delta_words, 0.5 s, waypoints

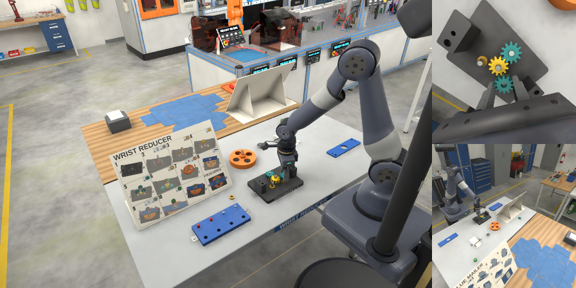R 222 783 898, 1 100 0, -1 0 100, 39. Base. Camera 834, -4 56 83, 100 8 0

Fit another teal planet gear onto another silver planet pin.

R left 1 down 14 near 1 close 10
